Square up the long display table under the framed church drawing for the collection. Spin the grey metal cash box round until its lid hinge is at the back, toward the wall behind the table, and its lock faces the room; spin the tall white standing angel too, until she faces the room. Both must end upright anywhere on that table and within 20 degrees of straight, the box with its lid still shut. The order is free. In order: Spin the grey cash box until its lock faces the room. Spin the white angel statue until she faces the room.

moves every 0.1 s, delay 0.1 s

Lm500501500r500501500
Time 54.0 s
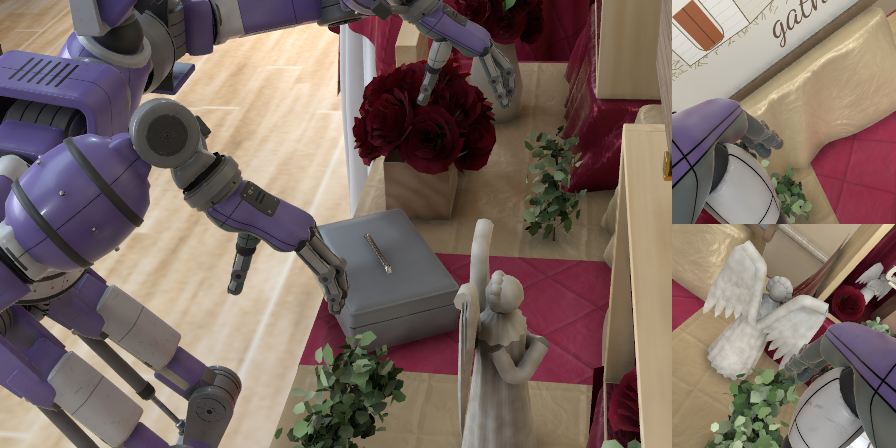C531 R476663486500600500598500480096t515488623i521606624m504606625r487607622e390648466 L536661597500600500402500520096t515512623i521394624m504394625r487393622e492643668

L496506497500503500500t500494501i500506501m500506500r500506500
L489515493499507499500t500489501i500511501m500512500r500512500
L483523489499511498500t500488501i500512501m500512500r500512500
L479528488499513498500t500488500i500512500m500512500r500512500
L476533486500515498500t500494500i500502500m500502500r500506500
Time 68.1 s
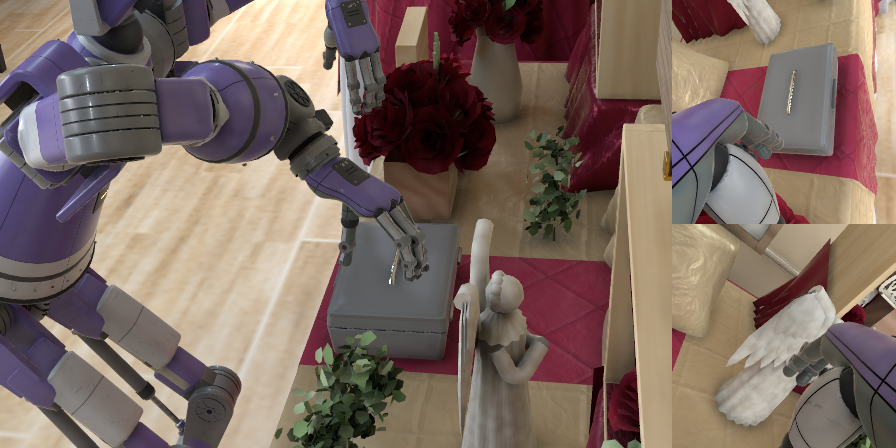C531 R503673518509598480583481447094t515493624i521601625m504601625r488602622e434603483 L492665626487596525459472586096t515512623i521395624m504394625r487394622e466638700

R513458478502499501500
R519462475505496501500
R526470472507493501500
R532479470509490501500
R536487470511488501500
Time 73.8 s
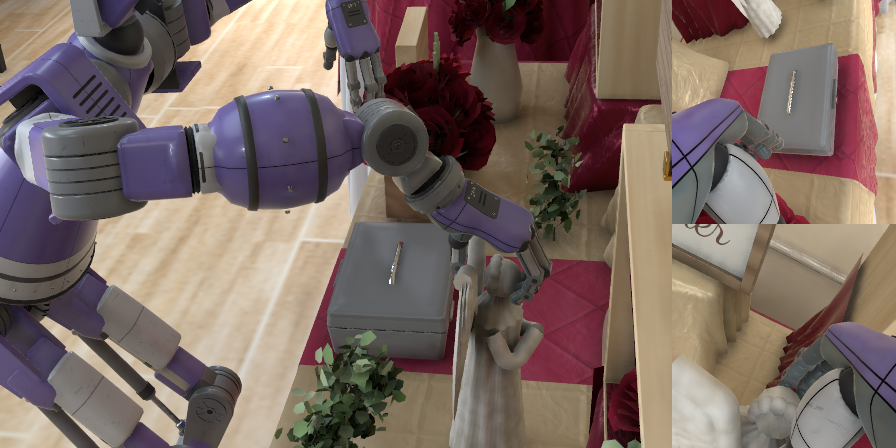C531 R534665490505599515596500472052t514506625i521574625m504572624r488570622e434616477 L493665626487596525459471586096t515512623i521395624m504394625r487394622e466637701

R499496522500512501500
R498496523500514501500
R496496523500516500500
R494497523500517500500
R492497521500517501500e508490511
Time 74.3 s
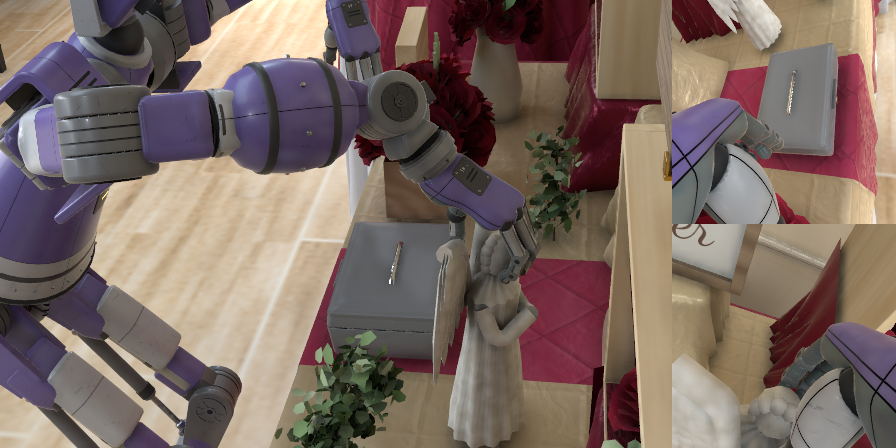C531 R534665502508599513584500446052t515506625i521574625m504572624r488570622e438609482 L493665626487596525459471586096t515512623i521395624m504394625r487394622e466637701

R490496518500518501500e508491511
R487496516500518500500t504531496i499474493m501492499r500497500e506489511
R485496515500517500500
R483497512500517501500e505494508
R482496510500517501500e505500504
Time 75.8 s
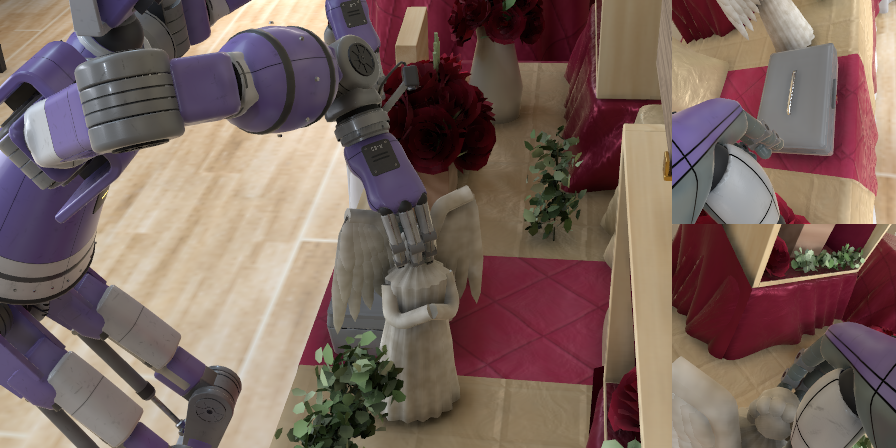C531 R513670514515599504529500404051t515506625i521573626m504571625r488567622e443606487 L493665626487596525459471586096t515512623i521395624m504394625r487394622e466637701

R499500501
hold
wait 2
R500501500t502517499i500488497m500497499
R500500500t500501500i500500501m500499500
R500499499t500499500i500501500m500501500r500501500
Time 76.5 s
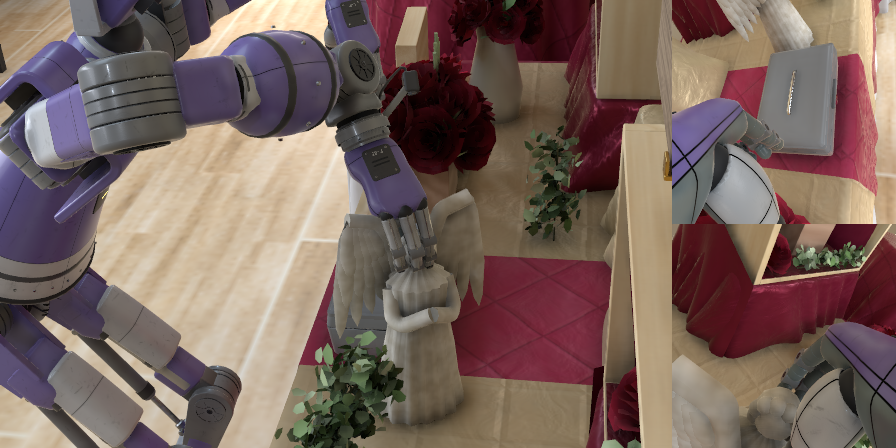C531 R513671514515599504530500404052t515504625i521573626m504570625r488567622e443606487 L492665626487596525459472586096t515512623i521395624m504394625r487394622e466637701

R500498499t500499500i500502500m500502500r500502500
R500497500t500499500i500502499m500503500r500503500
R500497500t500499500i500503500m500504500r500504500
R500497499t500493500i500512500m500513500r500512500
R500495499t500487498i500520500m500522500r500517501
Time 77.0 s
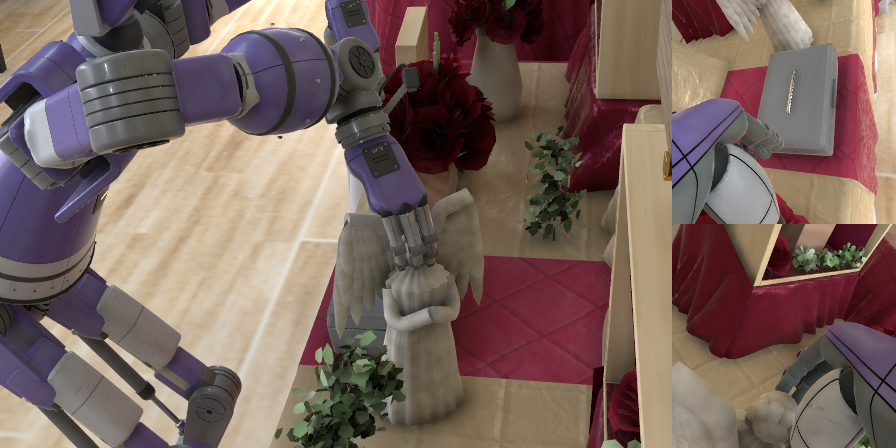C531 R513669514515599505530500404061t515500625i521577626m504575625r488571622e443605487 L492665626487596525459472586096t515512623i521395624m504394625r487394622e466637701

R500485500t500485496i500522499m500524500r500523500
R500474500t500488496i500514499r500518500
R500466500499496501500r500514499
R501463500497490501500t500500501e490490499
R502472501495482502500t500504502e490496495
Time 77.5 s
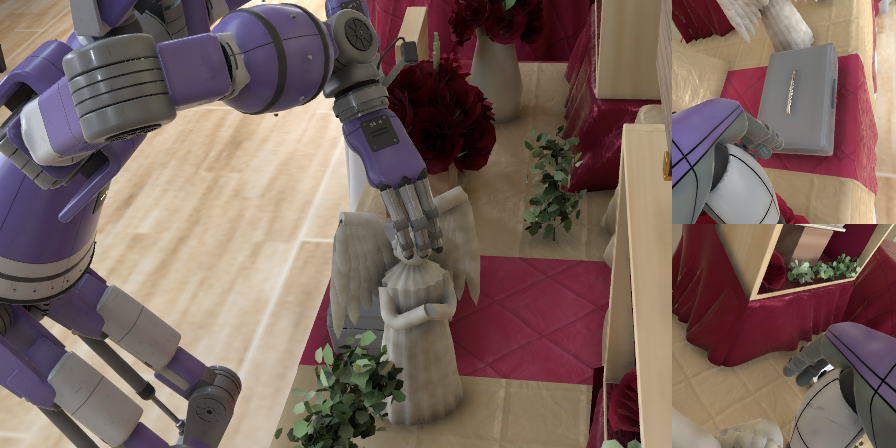C531 R513657514514599504534499406096t515482620i521601625m504601625r488600622e439600488 L492665626487596525459472586096t515512623i521395624m504394625r487394622e466637701

R502485501494476503500t500505502
R502491500493473503500t500505502
R501492501493472502500t500504501
R500493501493472501500t500504501
R500495501494473500500t500504501
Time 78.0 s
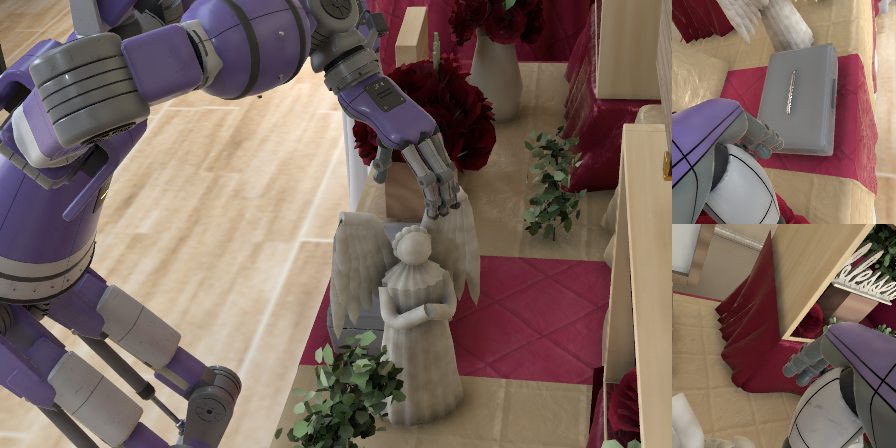C531 R514649514509600497573492432096t515489623i521601625m504601625r488601622e432601483 L492665626487596525459472586096t515512623i521395624m504394625r487394622e466637701

R499497500494473500500
R498497500494473500500
R498498500494473500500e486516485
R498499500495472499500
R498500500495472499500
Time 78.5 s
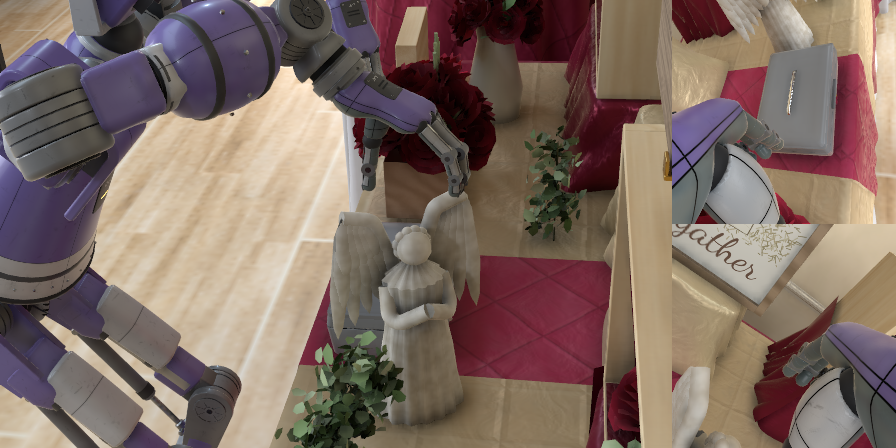C531 R513647514511599490597487480094t515492624i521601625m504601625r488602622e423608475 L492665626487596525459472586096t515512623i521395624m504394625r487394622e466637701

R498500499495472499500
R497501499495472499500
R497502500495472498500
R497503500495473498500
R498503499496472498500
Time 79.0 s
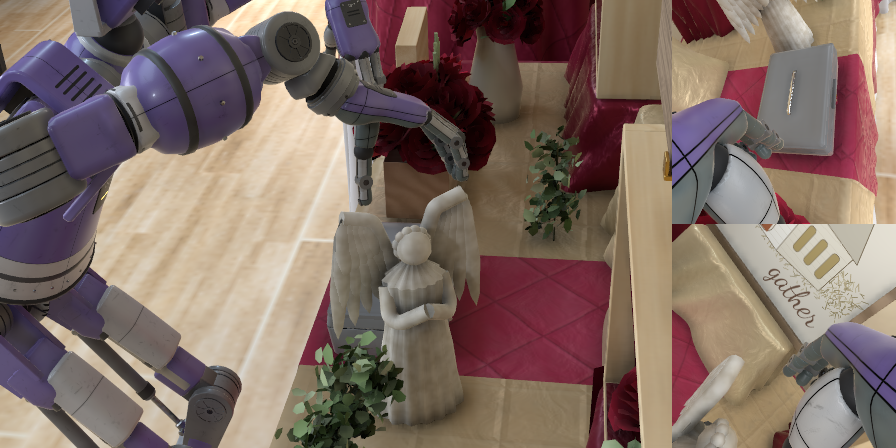C531 R512648514520597489593485533094t515492624i521601625m504601625r488602622e417615471 L492665626487596525459472586096t515512623i521395624m504394625r487394622e466637701

R498503499496472498500
R498504499495473498500
R498504499495472498500
R498504499495472498500
R498504499496472497500e510510500
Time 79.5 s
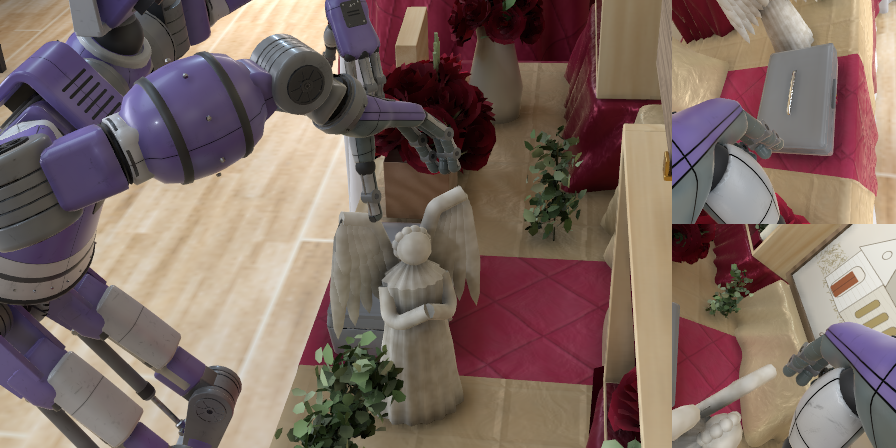C531 R511650514529596493558488581094t515492624i521601625m504601625r488602622e418620469 L492665626487596525459472586096t515512623i521395624m504394625r487394622e466637701

R499504499496472497500
R500505499495473497500
R501504500495472496500
R501504500496473496500
R501504500496474497500
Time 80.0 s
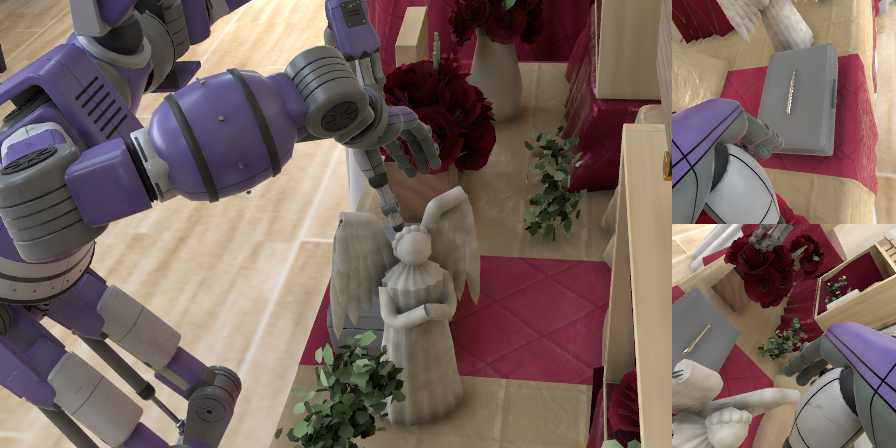C531 R511652514536593503508493599094t515492624i521601625m504601625r488602622e426623471 L492665626487596525459472586096t515512623i521395624m504394625r487394622e466637701

R501504499496478497500
R502502500497480496500
R502502500498483497500
R502502500498486498500
R502501500498493499500
